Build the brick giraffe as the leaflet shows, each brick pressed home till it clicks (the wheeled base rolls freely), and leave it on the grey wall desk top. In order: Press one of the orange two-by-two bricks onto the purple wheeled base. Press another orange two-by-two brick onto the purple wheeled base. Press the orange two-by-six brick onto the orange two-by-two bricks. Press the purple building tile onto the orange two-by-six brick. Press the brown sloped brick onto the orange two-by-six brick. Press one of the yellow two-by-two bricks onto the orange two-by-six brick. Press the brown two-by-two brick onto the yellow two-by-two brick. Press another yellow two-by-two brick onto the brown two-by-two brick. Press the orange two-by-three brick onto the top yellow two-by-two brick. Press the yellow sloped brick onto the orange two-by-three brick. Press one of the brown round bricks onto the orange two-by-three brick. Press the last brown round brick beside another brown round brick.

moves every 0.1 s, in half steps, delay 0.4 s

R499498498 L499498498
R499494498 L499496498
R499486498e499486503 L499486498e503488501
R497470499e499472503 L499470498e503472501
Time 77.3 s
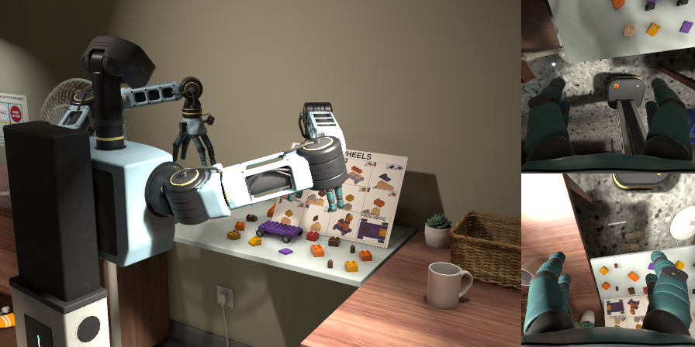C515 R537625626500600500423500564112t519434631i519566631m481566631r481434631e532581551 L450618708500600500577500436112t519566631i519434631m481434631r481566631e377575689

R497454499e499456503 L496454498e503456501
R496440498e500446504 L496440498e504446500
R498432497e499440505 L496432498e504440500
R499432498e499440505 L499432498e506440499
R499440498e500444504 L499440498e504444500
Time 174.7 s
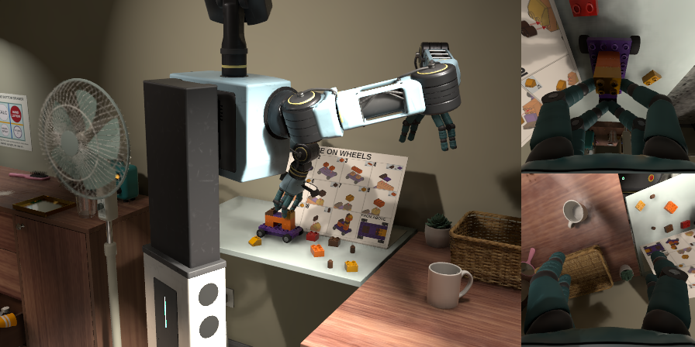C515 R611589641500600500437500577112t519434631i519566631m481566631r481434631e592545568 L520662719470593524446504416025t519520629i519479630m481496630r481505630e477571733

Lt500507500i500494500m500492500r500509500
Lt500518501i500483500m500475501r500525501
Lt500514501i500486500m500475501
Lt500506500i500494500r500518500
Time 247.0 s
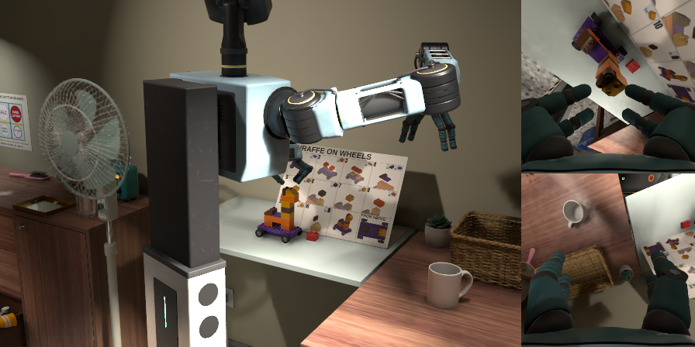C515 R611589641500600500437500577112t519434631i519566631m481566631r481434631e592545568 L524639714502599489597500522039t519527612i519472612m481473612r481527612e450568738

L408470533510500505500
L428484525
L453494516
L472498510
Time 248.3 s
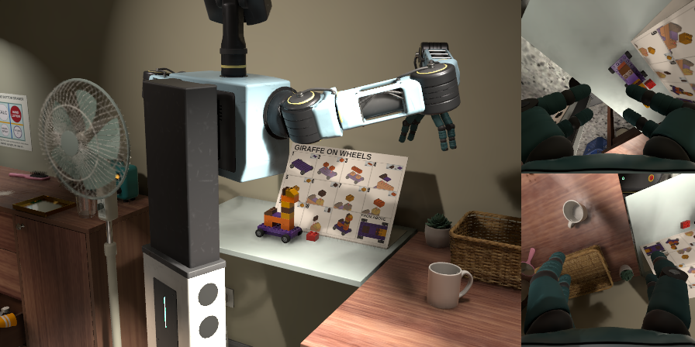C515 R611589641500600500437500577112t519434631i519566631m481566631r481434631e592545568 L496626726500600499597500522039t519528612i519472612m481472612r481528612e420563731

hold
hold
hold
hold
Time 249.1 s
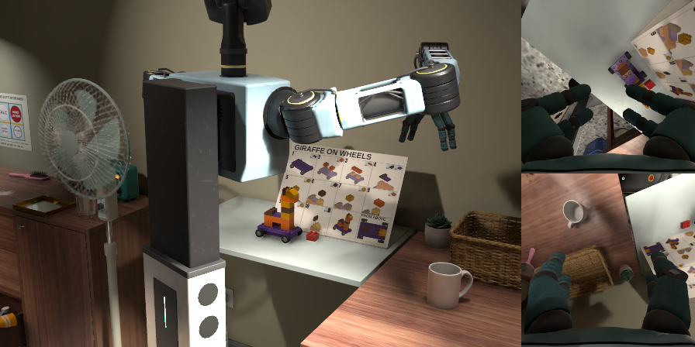C515 R611589641500600500437500577112t519434631i519566631m481566631r481434631e592545568 L496626726500600500597500522039t519528612i519472612m481472612r481528612e420564731

hold
hold
hold
hold
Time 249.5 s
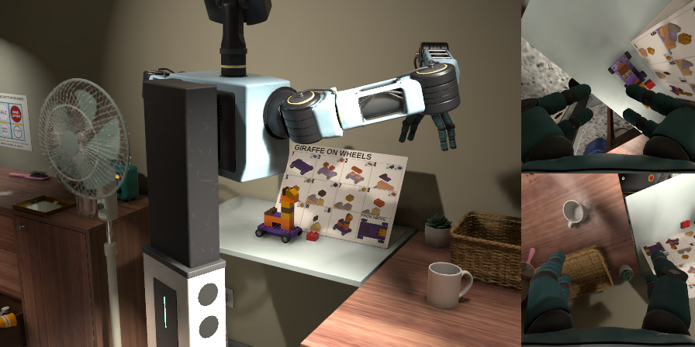C515 R611589641500600500437500577112t519434631i519566631m481566631r481434631e592545568 L496626726500600500597500522039t519528612i519472612m481472612r481528612e420564731

done
